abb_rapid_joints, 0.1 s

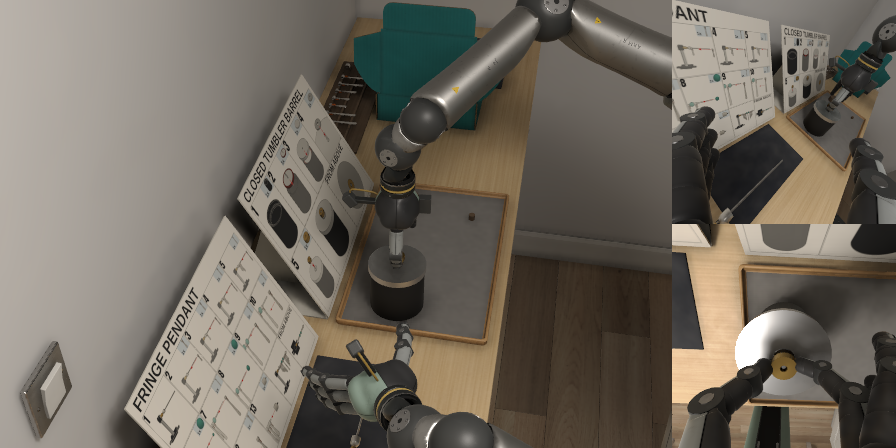R joints 118 0 -126 78 -59 34 -113, 584 1 130, 0 0 -100, 20 -98 0, 19, tips 0 -20 144, 23 88 140, 0 17 146, -23 88 140. L joints 3 64 22 104 -68 26 164, 547 360 243, 55 -75 -36, -70 -65 30, 126, tips 0 76 145, 23 -74 147, 0 -74 147, -23 -74 147. Torso joints 690. Base. Camera 273 1233 1249, 25 -73 -64, -95 -30 -3
T_ROB_R: MoveAbsJ [117.5,-0.3,-126.4,78.0,-59.4,34.3,-112.6], vmax, fine, tool0;
T_ROB_R: g_MoveTo 19.2;
T_ROB_R: Set_thumb [0.0,-19.6,144.5];
T_ROB_R: Set_index [23.0,88.1,140.1];
T_ROB_R: Set_middle [0.0,17.3,145.8];
T_ROB_R: Set_ring [-23.0,87.6,140.4];
T_ROB_L: MoveAbsJ [3.5,64.0,22.3,104.3,-67.7,25.7,163.6], vmax, fine, tool0;
T_ROB_L: g_MoveTo 126.1;
T_ROB_L: Set_thumb [0.0,75.7,144.9];
T_ROB_L: Set_index [23.0,-74.1,146.5];
T_ROB_L: Set_middle [0.0,-74.1,146.5];
T_ROB_L: Set_ring [-23.0,-74.1,146.5];
Set_torso [690.1];
Set_base [0.0,0.0,0.0];

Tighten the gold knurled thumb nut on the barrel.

T_ROB_R: MoveAbsJ [114.2,1.3,-120.8,76.4,-65.9,30.5,-87.6], vmax, fine, tool0;
T_ROB_R: g_MoveTo 4.3;
T_ROB_R: Set_thumb [0.0,-0.4,136.6];
T_ROB_R: Set_index [23.0,82.2,143.5];
T_ROB_R: Set_middle [0.0,-9.4,133.0];
T_ROB_R: Set_ring [-23.0,82.8,143.3];
T_ROB_L: MoveAbsJ [3.4,64.0,22.4,104.3,-67.7,25.7,163.6], vmax, fine, tool0;
Set_base [-0.2,0.0,0.0];
